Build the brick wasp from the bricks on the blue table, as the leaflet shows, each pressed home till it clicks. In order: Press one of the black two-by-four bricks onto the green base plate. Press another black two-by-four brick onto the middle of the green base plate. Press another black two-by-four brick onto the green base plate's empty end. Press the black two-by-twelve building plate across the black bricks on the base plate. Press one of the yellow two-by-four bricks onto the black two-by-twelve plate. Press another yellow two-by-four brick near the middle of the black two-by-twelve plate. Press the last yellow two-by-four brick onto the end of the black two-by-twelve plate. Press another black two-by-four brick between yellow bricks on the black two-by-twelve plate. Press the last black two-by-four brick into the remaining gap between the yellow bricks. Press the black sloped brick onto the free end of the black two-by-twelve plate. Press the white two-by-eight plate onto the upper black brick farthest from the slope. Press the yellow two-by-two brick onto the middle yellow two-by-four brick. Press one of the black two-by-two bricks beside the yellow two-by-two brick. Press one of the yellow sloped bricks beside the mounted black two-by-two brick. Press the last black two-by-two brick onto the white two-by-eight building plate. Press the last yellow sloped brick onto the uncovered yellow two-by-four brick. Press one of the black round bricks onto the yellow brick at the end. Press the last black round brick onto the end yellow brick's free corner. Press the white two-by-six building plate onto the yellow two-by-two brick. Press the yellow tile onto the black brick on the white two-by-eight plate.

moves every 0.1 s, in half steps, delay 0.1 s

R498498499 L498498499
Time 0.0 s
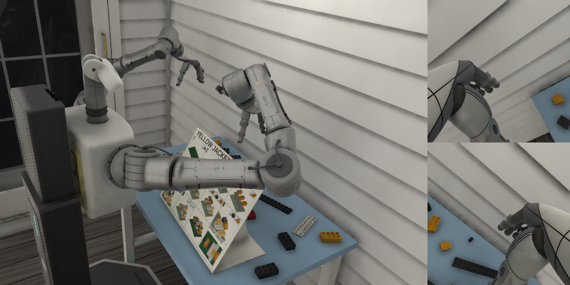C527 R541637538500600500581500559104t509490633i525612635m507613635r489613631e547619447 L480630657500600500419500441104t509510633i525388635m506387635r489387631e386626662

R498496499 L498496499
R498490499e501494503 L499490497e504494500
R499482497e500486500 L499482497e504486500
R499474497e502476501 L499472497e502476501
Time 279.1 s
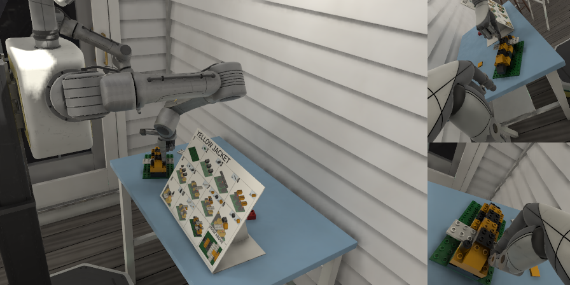C527 R460684574499600500496500600000t517542635i519553635m507547576r489544568e512579503 L412665656500600500434500575072t509509633i516389634m506453580r489456571e330568648

Ri501493497
Ri501492497
R500496496t501506498i501495498 L509500493500502500500t501494501i500503501
R502486496t499495499i499508501m500500502r500500501 L525506482500508500500t501491501i500506501
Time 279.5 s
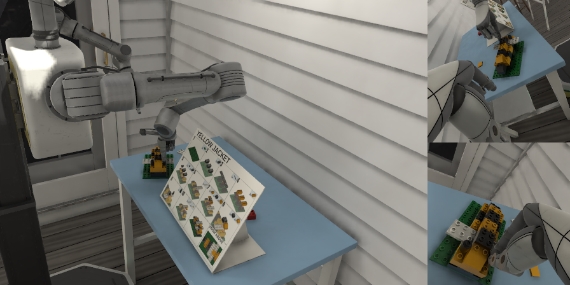C527 R460684574499600500496500600000t517542635i518554635m507547576r489544568e512579503 L412665656500600500434500575072t509510633i516390635m506453580r489456571e330568648

R501480498t497484500i498521502m500500504r500500503 L544514473500518500500t502489500i500509500
R501478498t497480500i498523501r500500503 L561518462500526500500t502489500i500510500
R499480497i499519499 L569522459500530500500t502490498i500509499
R499478497 L572522456500534500500t502490495i500509496
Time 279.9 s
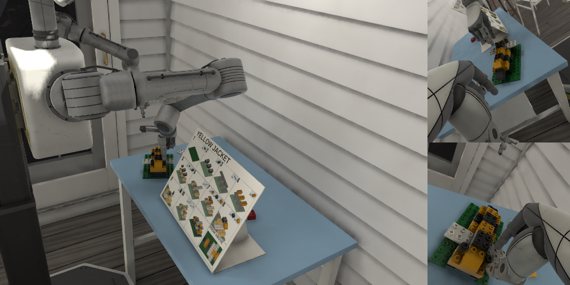C527 R460681574499600500496500600019t514526634i517574637m507547580r489544571e513576503 L422668650500600500445500584053t511496634i516401636m506453580r489456571e336574651

R504462500500504500500 L569522457500538500500t502490492i500510492
R517438507500510500500 L569520459503538499500t502490490i500510490e585550513
R538426518500518500500 L564520459503538499500t501496495i500509492e589544509
R563432530500522500500 L562518460500538500500t501498497i500504496
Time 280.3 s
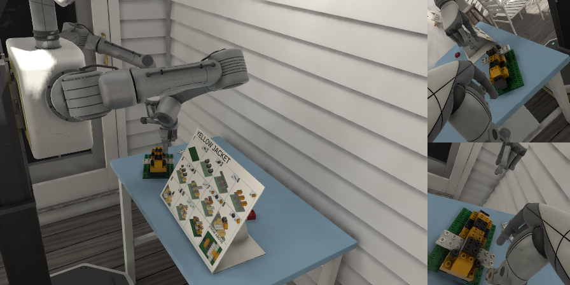C527 R462671575499600500501500600026t514521634i516580635m507547580r489544571e513569502 L437673642500600500469500595032t514482624i516416626m506453580r489456571e352586655

R585450541500526500500 L561518462500538500500t500499499i500503499
R597472548500528500500 L561518462500538500500
R602488546500530500500 L561518462500538500500t500498500
R604494543501530498500 L561520462500538500500t500500501
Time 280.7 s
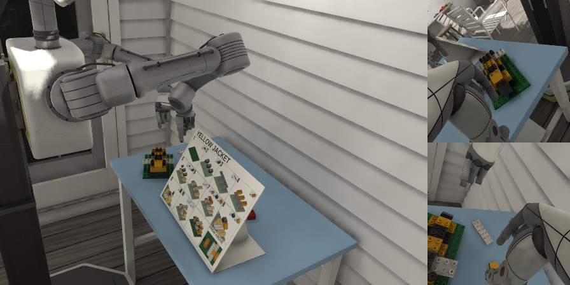C527 R480663584499600500520500598026t514521634i516580635m507547580r489544571e512559501 L449678635500600500496500600029t514481623i517420624m506453580r489456571e369594655

R607496524501532498500 L561518462503536499500t500497501i501504499m500500499r500500499
R608494501501534498500e506502485 L561518462503538499500t500500499i500500499m501500500r500501500e598526473
R604492469501534498500e514496467 L562518460502538501500t500500499i500500499r500500501
R592488440501532498500 L564520459500538500500t500499499i499498500m500500501r500500501
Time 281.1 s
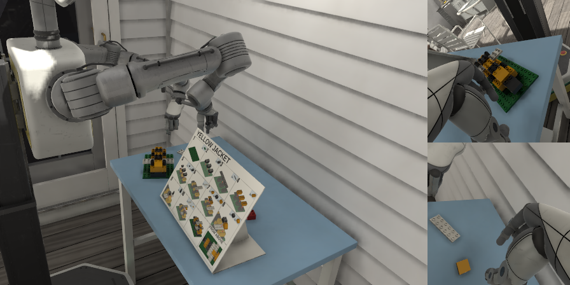C527 R502662588500600500542500591026t514521634i516580635m507547580r489544571e512558499 L462682628500600500523500597027t515480623i517421623m507453580r489457571e388601651

R577488417500532500500 L568522456501536498500
R564488403500530500500 L570522455503536499500i500499501
R554490399501528498500 L569522457503534499500
R550494399501526498500 L564522459502528501500
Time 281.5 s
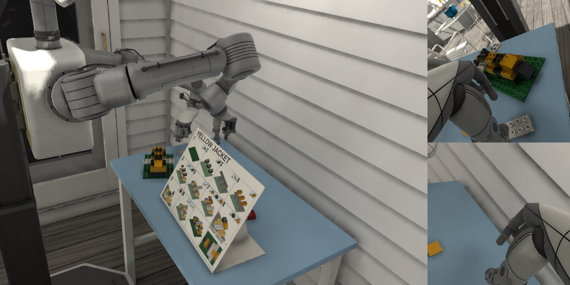C527 R518660571499600500561500579026t514521634i516580635m507547580r489544571e516556485 L476687620500600500547500588026t515479622i517420624m506453580r489457572e408607642

R544500408498524499500 L550524469500520500500
R537510420497520501500e508498445 L529526482501512498500
R527520440498514499500 L512522492
R517528464498510499500 L502512496503502499500
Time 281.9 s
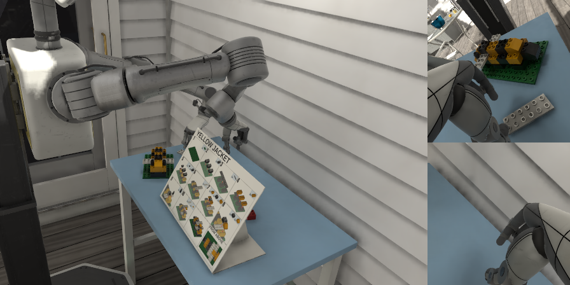C527 R527661553499600500573500569026t514521634i516580635m507547580r489544571e519555470 L486692615500600500558501581026t515479622i517420624m506453580r489457572e423611631

R508526482 L498504499
R501514492500502500500
hold
hold
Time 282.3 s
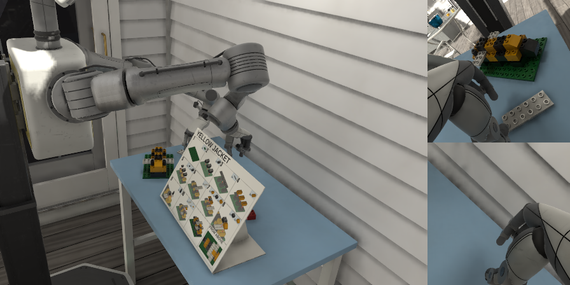C527 R529665550500600500575500566026t514521634i516580635m507547580r489544571e520558467 L486694614500600500559500581026t515479622i517420624m506453580r489457572e424612629

hold
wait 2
R497498501 L497498501
hold
hold
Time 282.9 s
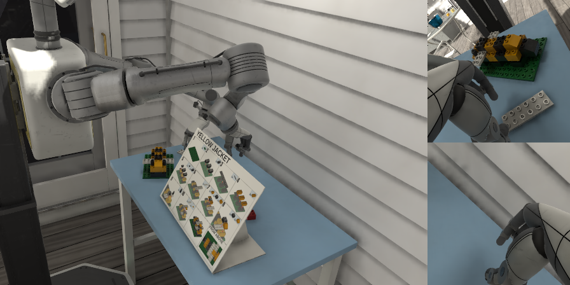C527 R529665550500600500575500566026t514521634i516580635m507547580r489544571e520558467 L486694615500600500559500581026t515479622i517420624m506453580r489457572e424612629

hold
L496514500
L495530502e514514482
L496542500e517520475
L496540500e517522475
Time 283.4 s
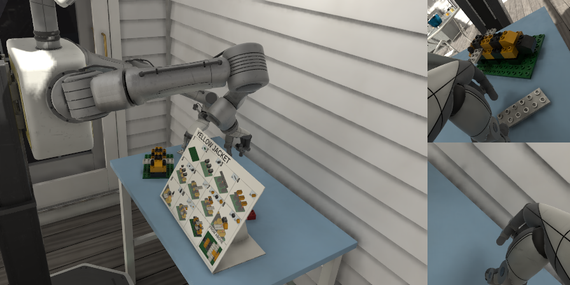C527 R529665550500600500575500566026t514521634i516580635m507547580r489544571e520558467 L486698615500600500559500581026t515479622i517420624m506453580r489457572e424613628

L496534498
L496524498
L498512499
hold
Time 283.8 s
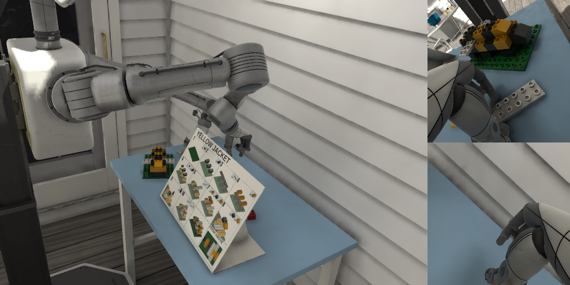C527 R529665550500600500575500566026t514521634i516580635m507547580r489544571e520558467 L485705615500600500559500581026t515479622i517420624m506453580r489457572e426617625

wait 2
Lt500497500i500503500
Lt501495500i500505500
hold
Lt501495500i501505500
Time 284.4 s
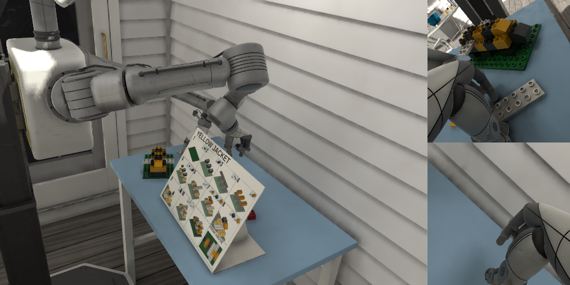C527 R529665550500600500575500566026t514521634i516580635m507547580r489544571e520558467 L485705615500600500559500581023t515477622i517422623m506453580r489457572e426617624

Lt501496500i501505500
Lt501496500
Lt501495500i500504500
Lt500499500i499500500
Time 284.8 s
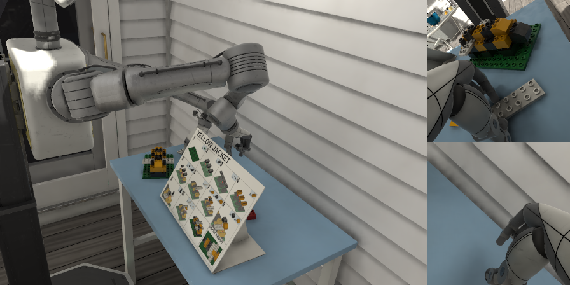C527 R529665550500600500575500566026t514521634i516580635m507547580r489544571e520558467 L486705615500600500559500581015t516471622i518427623m506453580r489457572e426617624

Lt500497499i500503499m500500498r500500498
Lt500496499i501504499m500500496r500500497
L496494498i501505499r500500497
L496488498t500496499m500500497r500500497
L498482499t500495499i500505499m500500497r500500497
L498476499t500495499m500500497r500500497
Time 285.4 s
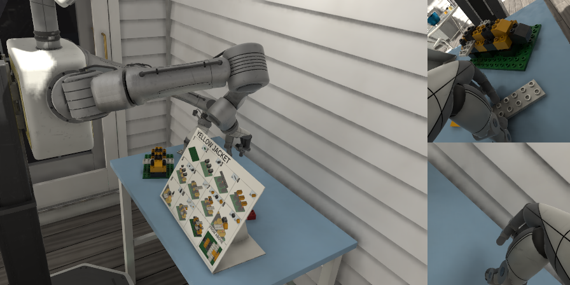C527 R529665550500600500575500566026t514521634i516580635m507547580r489544571e520558467 L485704615500600501559500581013t516470622i518429623m507453576r489456568e426617625

L496468498t500495499m500500497r500500497
L496458498500498500500t500495499m500500497r500499497
L490450492499492502500
L480440481501480503500t500495499m500499497r500499498e474470537
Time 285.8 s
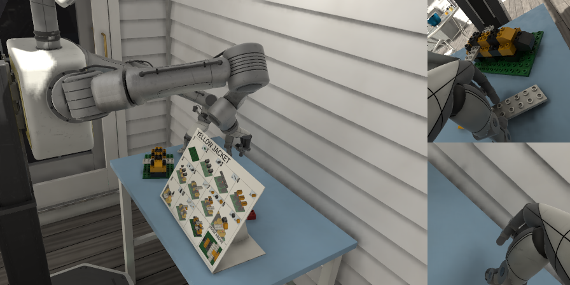C527 R529665550500600500575500566026t514521634i516580635m507547580r489544571e520558467 L485698615500600501558499581012t516469622i518428623m507453572r489456564e424614628

L469442470502472505500e461470542
L461448463501466507500e455474542
L457458458501464507500
L455466456501464507500
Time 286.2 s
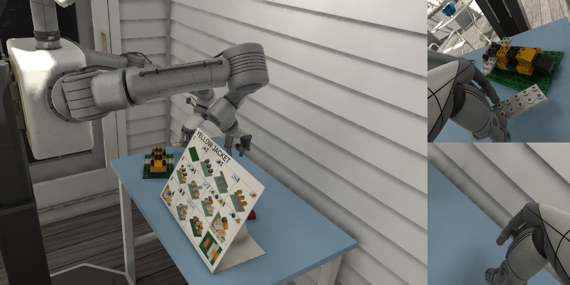C527 R529665550500600500575500566026t514521634i516580635m507547580r489544571e520558467 L480687610497600502544499590013t516469622i518428624m507452570r489455562e415608637

L457472457501464509500
L457474457501462509500
L455474456499462508500
L453474452499464508500e456482523
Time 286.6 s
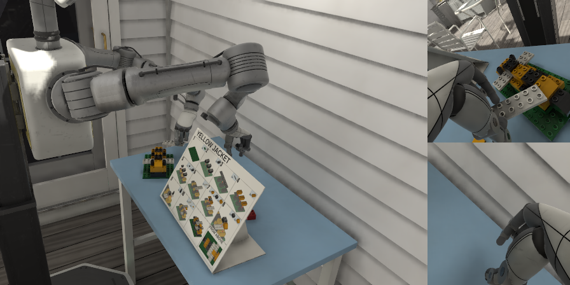C527 R529665550500600500575500566026t514521634i516580635m507547580r489544571e520558467 L471681601490600503519499598013t516469622i518428624m507452569r489455562e404604644

L451478452499466508500t500495498i501506498r500499499
L451482452500470506500t500495498
L460496460498476506500t500495498
L476512475497486503500t500495499
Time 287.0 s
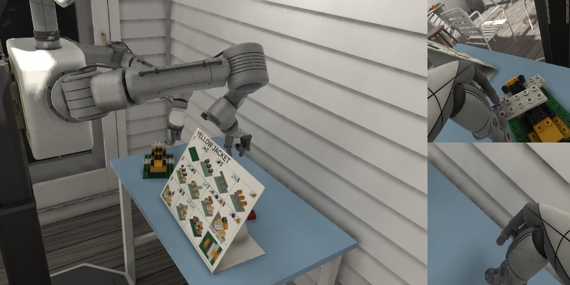C527 R529665550500600500575500566026t514521634i516580635m507547580r489544571e520558467 L462676592485599500495499600013t516469622i518428624m507452569r489454561e395601649

L489518489t500495499
L495514496t500495499
L497504497500500500500t500495498i501505498
Lt500495498
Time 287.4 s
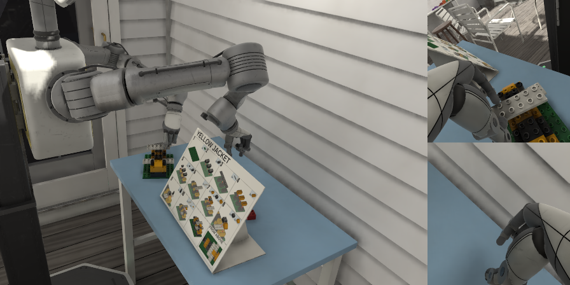C527 R529665550500600500575500566026t514521634i516580635m507547580r489544571e520558467 L458679588484599498489500599013t516469622i518429623m507452569r489454561e392603649

Lt500495498
Lt500495499
R498498499 Lt500495499
Lt500495499
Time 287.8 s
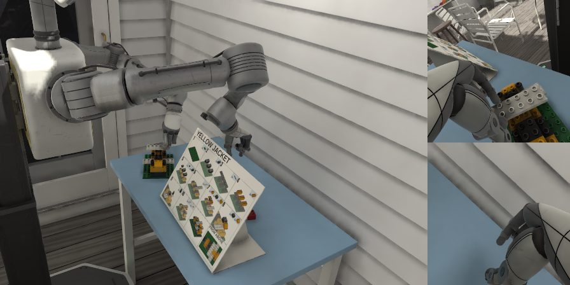C527 R529665550500600500575500566026t514521634i516580635m507547580r489544571e520558467 L458679588484599498489500599013t516469622i518429623m507452569r489454561e392603649

Lt500495499
L501498498t500495499
Lt500495498
Lt500495498
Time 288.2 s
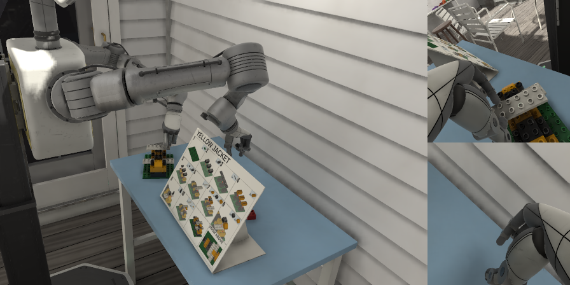C527 R529665550500600500575500566026t514521634i516580635m507547580r489544571e520558467 L458679588484599498489500599013t516470622i518429623m507452569r489454561e392603649

Lt499495498
Lt499495499
L498502499t499495499
L497514501500496500500t499495499
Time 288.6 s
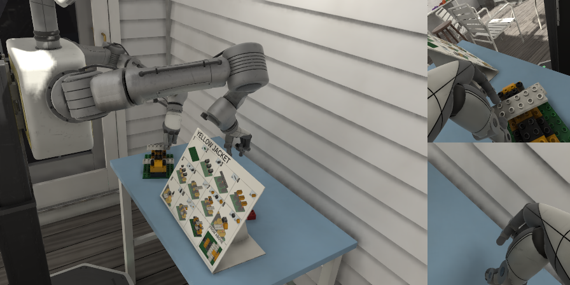C527 R529665550500600500575500566026t514521634i516580635m507547580r489544571e520558467 L459679588484599498489500599013t516470622i518429623m507452569r489454561e392603649

L497526501497494501500t499495499
L496528500t499495499
L496520498500498500500t499495498
L500510496t499495498
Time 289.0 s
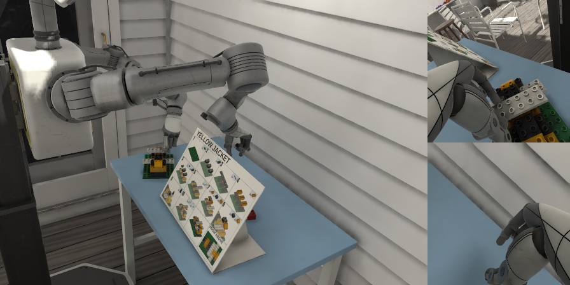C527 R529665550500600500575500566026t514521634i516580635m507547580r489544571e520558467 L458684588483598496486502599013t516470623i518429623m507452569r489454561e391606649

L500504494t499495498
Lt499495499
L498500495t499495499
Lt499495499
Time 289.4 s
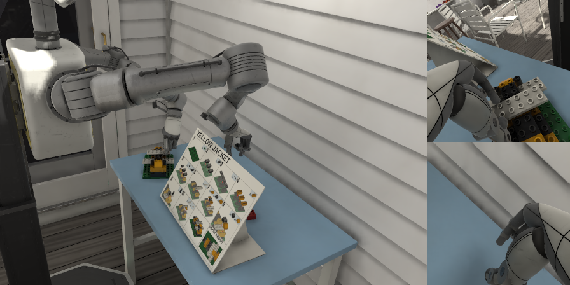C527 R529665550500600500575500566026t514521634i516580635m507547580r489544571e520558467 L458685588483599497486501599013t516470622i518429623m507452569r489454561e392607648

Lt499494499
L498498499t499494499
Lt499494498
Lt499496499i500504499
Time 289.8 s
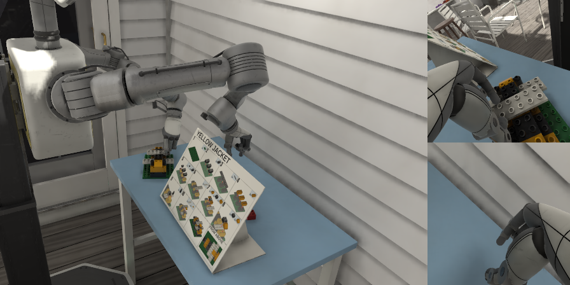C527 R529665550500600500575500566026t514521634i516580635m507547580r489544571e520558467 L458685588483599497486501599013t516470623i518429623m507452569r489454561e392607648

Lt500499500i500501500
Lt500501500i500499500
hold
Lt500502500
Lt499504500i499496500m500501504r500501504
Lt499506500i499494500m500500506r500501506
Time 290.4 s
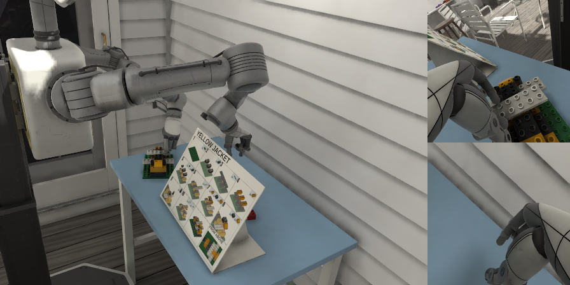C527 R529665550500600500575500566026t514521634i516580635m507547580r489544571e520558467 L458685588483599497486501599014t516471623i518428623m507452569r489454561e392607648

Lm500501508r500502507
Lm500500506r500501505
Lm500500504r500501504
L499496497t500500499m500500502
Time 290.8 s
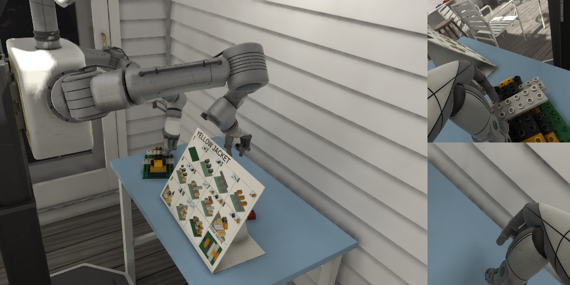C527 R529665550500600500575500566026t514521634i516580635m507547580r489544571e520558467 L458685588483599497486501599022t515476623i517422623m507453578r489456569e392607648

L499488497
L498482499m500500501
L498484499
hold
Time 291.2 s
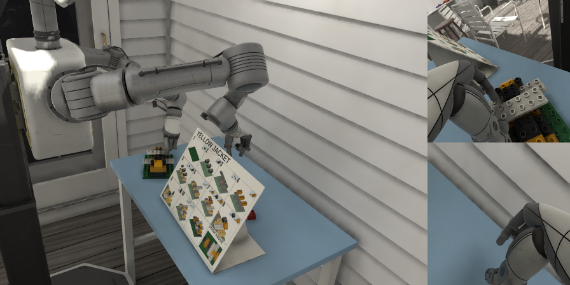C527 R529665550500600500575500566026t514521634i516580635m507547580r489544571e520558467 L458684588483599497486501599022t515476622i517422623m507453580r489457571e392606649

hold
hold
L490498498501500498500t500497500i500503500
L482498497502500496500t501496500i501505500
